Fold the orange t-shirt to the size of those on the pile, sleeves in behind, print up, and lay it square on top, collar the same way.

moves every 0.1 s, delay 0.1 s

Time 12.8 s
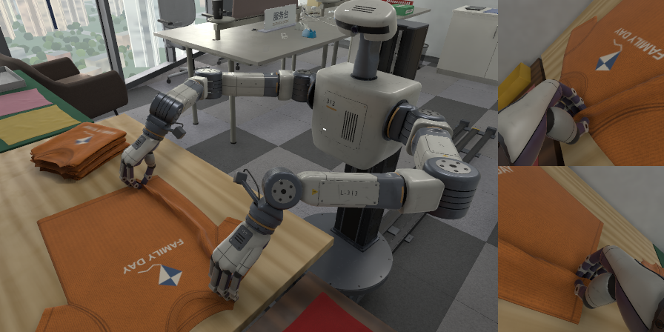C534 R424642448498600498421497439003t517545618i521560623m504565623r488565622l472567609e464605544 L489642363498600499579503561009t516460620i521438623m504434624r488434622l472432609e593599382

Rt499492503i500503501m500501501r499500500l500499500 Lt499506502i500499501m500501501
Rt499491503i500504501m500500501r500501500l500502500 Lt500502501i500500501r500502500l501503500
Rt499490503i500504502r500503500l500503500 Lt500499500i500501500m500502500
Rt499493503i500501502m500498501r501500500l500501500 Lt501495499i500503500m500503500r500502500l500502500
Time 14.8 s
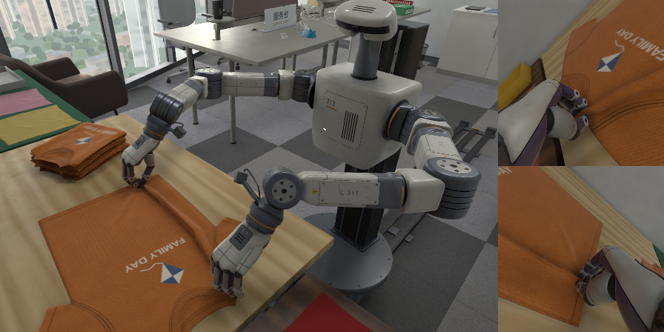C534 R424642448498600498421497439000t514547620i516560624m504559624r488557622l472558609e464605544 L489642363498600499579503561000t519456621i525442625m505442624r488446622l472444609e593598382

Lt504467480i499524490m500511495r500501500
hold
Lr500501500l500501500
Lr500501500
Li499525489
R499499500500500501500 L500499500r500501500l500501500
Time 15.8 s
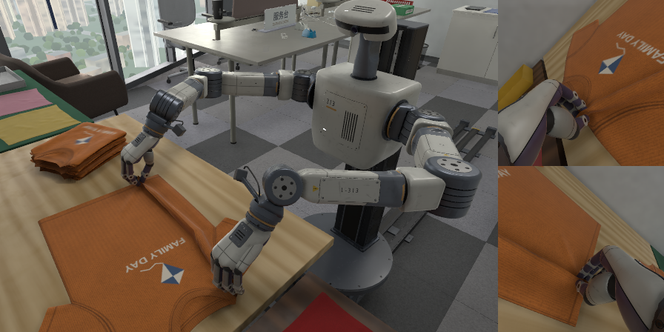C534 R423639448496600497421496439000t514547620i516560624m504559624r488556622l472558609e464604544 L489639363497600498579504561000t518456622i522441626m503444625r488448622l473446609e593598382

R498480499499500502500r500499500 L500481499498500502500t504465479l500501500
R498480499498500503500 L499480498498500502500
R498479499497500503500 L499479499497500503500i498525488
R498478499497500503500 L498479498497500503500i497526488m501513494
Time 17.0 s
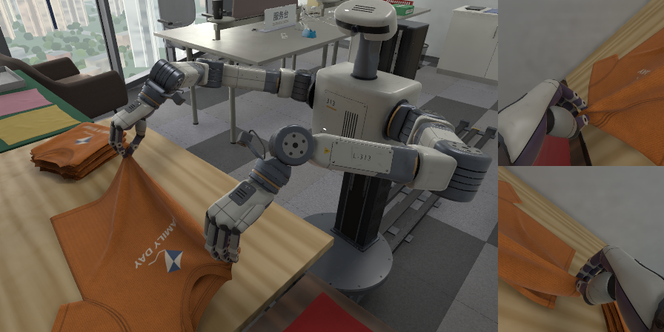C534 R420615446484598488423480440000t515547620i517560624m503557624r488555622l472558609e465595545 L486616361484598488577520560000t518456622i523441626m502444625r488450622l472448609e595589383

R495478496497500505500t505529482i498477490m501490496l500498500 L495479496496500504500
R496480496497500505500i497477490 L495479496497500505500
R495481496497500504500r500499500 L495480496497500505500
R495482496497500504500m501489495r500498500l501499500 L495481496497500504500
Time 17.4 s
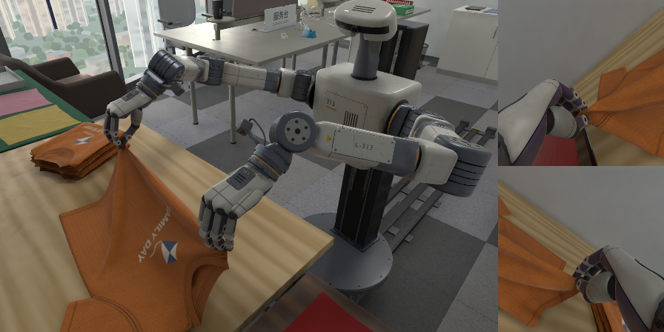C534 R418607444478596484424473441000t516550620i524558625m503558624r488554622l472556609e466593544 L484607359479596483576527559000t518456622i523441626m502444625r488450622l472448609e594587384

R494482496497500504500t506528482i498476489 L495483496497500503500
R495484496497500504500 L495484496497500503500
R495485496497500503500 L495485496497500503500
R496487497498500503500 L496486496498500503500
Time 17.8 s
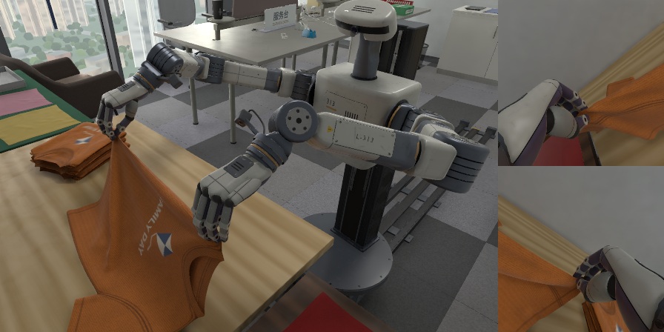C534 R416600442473594479426466442000t515551620i523558625m503558625r488552622l473555609e466591542 L482599357473594479574534558000t518456622i523441626m502444625r488450622l472448609e593585385

R496488497498500502500 L496488497498500503500
R497492498498500502500 L497491497
R498495499
hold
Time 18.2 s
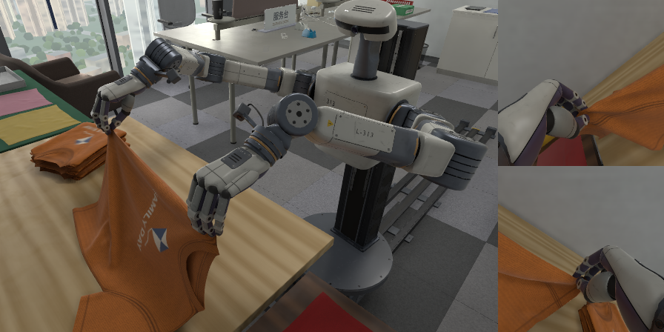C534 R414596441471593477427463443000t515551620i524558625m503558625r488552622l473555609e467590541 L480595356471593477573537557000t518456622i523441626m502444625r488450622l472448609e592584386

hold
hold
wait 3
R501505500501500499500 L501504501
R502509501502500498500 L502508502501500499500e503499499
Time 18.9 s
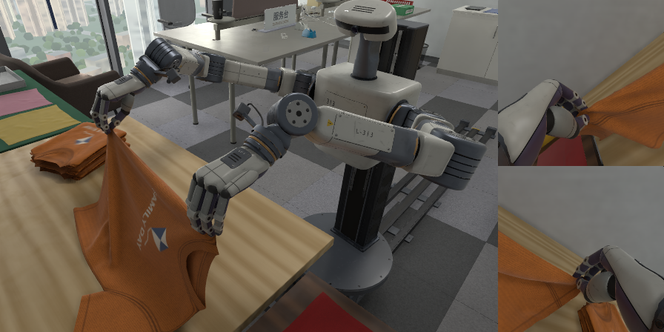C534 R414595441470593477427462443000t515551620i524558625m503558625r488552622l473555609e467590541 L480595356471593477573537557000t518456622i523441626m502444625r488450622l472448609e592584386

R502513501502500498500 L503512502
R502515502502500497500 L503513502501500498500
R503517503502500497500 L503515503502500498500
R504517503503500497500 L503516504502500497500
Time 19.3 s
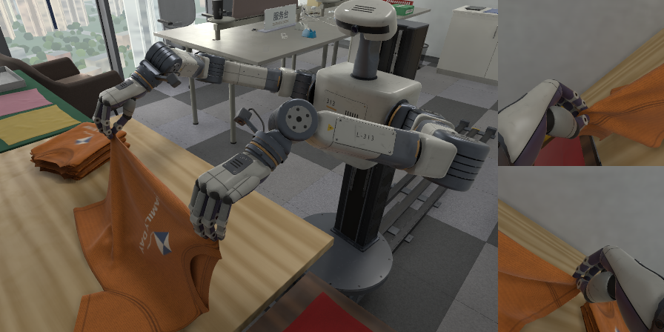C534 R415600441473594479426466442000t515551620i524558625m503558625r488552622l473555609e466591542 L481599357472593478574536557000t518456622i523441626m502444625r488450622l472448609e593585385

R505518504503500497500 L504517504502500497500
R505519504503500496500 L506518504502500497500
R506521505503500496500 L506519504503500497500
R506521505503500496500 L506520505503500497500t503464478
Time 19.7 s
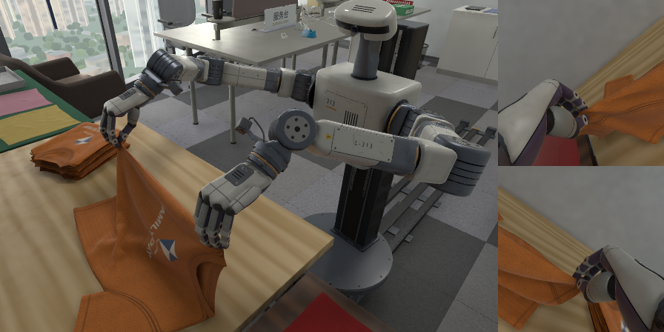C534 R417607443477596482424471441000t515551620i524558625m502558625r488552622l473555609e466593543 L483606358475595481575531558000t518456622i523441626m502444625r488450622l472448609e594587384

R507521506503500496500 L506520506502500497500
R508522506503500496500 L507520507502500497500
R509522507503500496500 L508520507502500497500i496527488e507504497
R509522508503500497500 L509520506503500497500e508504497
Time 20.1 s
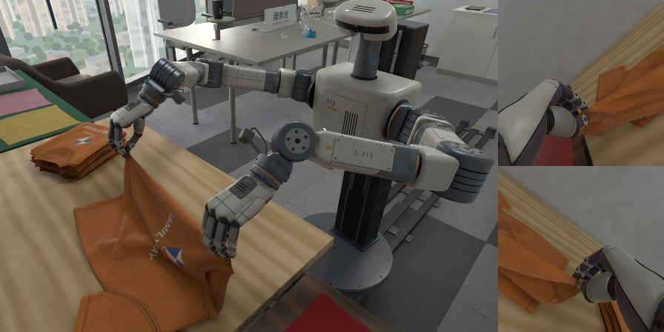C534 R420615445482597486423477440000t515551620i524558625m502558625r488552622l473555609e465596545 L485613361479596484576526559000t518456622i523441626m502444625r488450622l472448609e596590383

R510522509503500497500 L509520507503500497500e508505497
R511523509503500497500 L510520508502500497500e508506497
R512521509503500496500 L510520508502500497500i497527487r500501500e508506497
R511520510503500496500 L511519509502500497500e510506497
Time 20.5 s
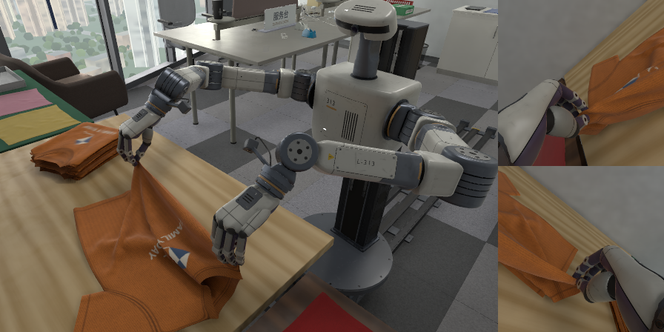C534 R424624448486599490422483439000t515551620i524558625m502558625r488552622l473555609e465599548 L489621363483598487577522560000t518456623i523441626m502444625r488450622l472448609e599592381

R512518509503500496500 L511517509502500498500e509505497
R512518510502500497500 L511516509502500498500m503513494e510505497
R513516510502500497500 L511516509502500498500e508503498
R513515510502500497500 L512516510
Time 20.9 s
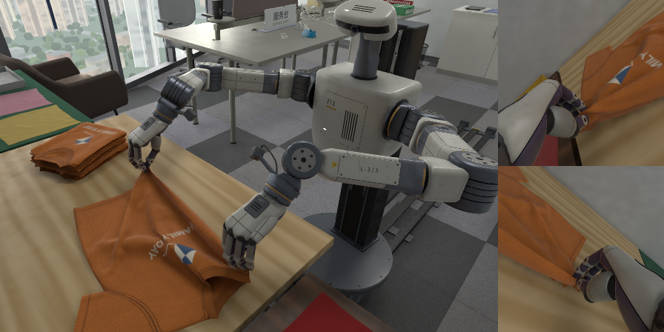C534 R429631452491599493422489439000t515551620i524558625m502558625r488552622l473555609e464601552 L493628367486598489578518560000t517456623i520441626m503444625r488451622l472448609e603594380

R512514510502500497500 L512514509501500499500
R512513510502500497500 L512512509501500499500m500513493
R512512510502500498500 L511511509
R511510509502500498500 L510511509501500499500
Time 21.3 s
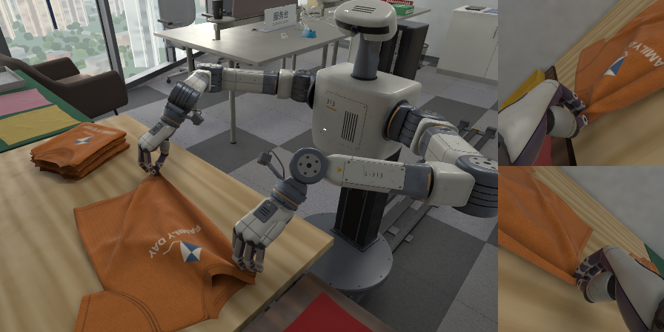C534 R434637456495600496421493439000t515551620i524558625m502558625r488552622l473555609e464603556 L498634370487599491578516560000t517456623i520441626m505444626r488451622l472448609e606596379

R510508508502500498500 L510509508501500499500
R508507507 L509507506
R505505504501500499500 L505504504500500499500
R502502502 L502502502
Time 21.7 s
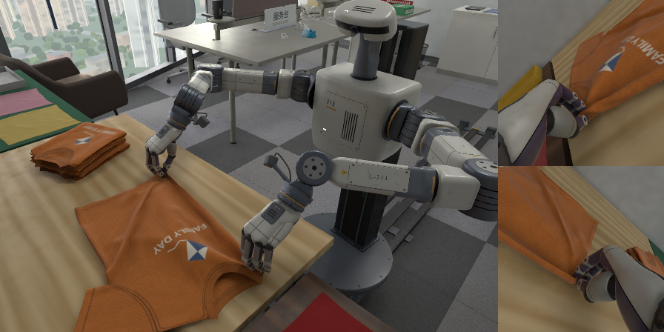C534 R438640459497600498421496439000t515551620i524558625m502558625r488552622l473555609e464604558 L502637373488599491578514561000t517456623i520441626m504444625r488451622l472448609e610597379

hold
hold
hold
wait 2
R500499500t504517490i496484493m502491496r500503500l499502500 Lt502474485i500521491m501509495r500497500l500497500
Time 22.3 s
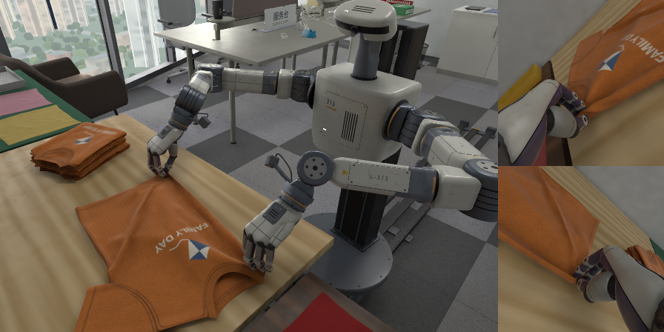C534 R438641460497600498421497439000t515551620i524558625m502558625r488552622l473555609e465604559 L503638374489599491578514561000t517456623i520441626m504444625r488451622l472448609e610597379

R500498500t501496501i497496498m502499499r500508500l499507500 Lt499496497i500506496m501499498r500492500l500493500
R500497500t500482504i498503500m501503500r500509500l500509500 L500499500t497509502i499499499m500496500r500489500l500490500
R500497500t501474505i499509500m501508500r500512500l499511500 L500498500t496517502i497491500m500490500r500486500l500487500
R500495500t502478504i499506500m500505500r500505500l500505500e500495499 L500497500t497516502i498494500m500493500r500492500l500492500
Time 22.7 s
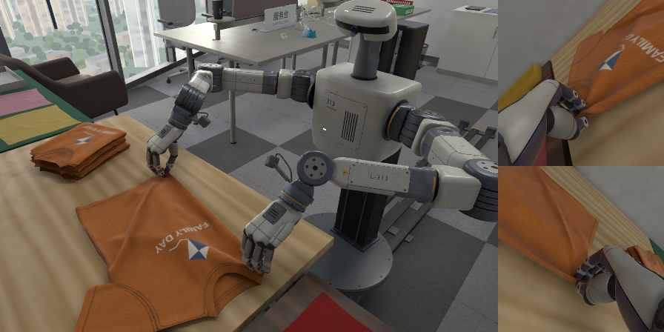C534 R438640460497600498421497439003t514542622i521559625m504560625r488560622l472562609e465604559 L503638374489599491578514561005t516460623i521441625m504441625r488442621l472440609e610597379

R500488499t501484501i500509500m500509500r500508500l500509500e501490500 L499492500t499515501i499490500m500490500r500490500l500491500
R499480499t500495500i500504500m500504500l501505500e501488499 L499488500501500499500t500504500i500497500m500497500r500496500l500495500
R498477498t500495500i500507500m500507500r500508500l501508500e501490497 L499484500t500507500i501492500m500492500r500491500l500490500
R496477497t500497500i500505500m500505500r500506500l500506500e500493493 L498481499502500498500t500503500i501496500m500496500r500495500l500494500
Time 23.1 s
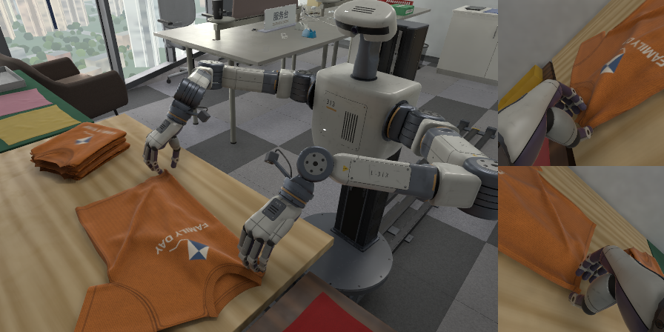C534 R438636460497600498421497439030t515523624i521568625m504569625r488568622l472571609e465601558 L503635374490599492578513561029t515476625i520432625m504431625r488432622l472431609e609596379

R494483494t500497500i500504500e500494490 L497484499502500498500t500508500i500492500m500492500r500491500l500491500
R490488490501501499500t500498500i500503500m500503500r500503500l500503500 L495486497502500497500t500504500i500496500m500496500r500496500l500496500
R485491485t500498500r500501500 L492490495502501497500t500507500i500493500m500493500r500493500l500494500
R480493481501501499500r500501500 L488490492502501497500t500504500i500496500m500496500r500496500
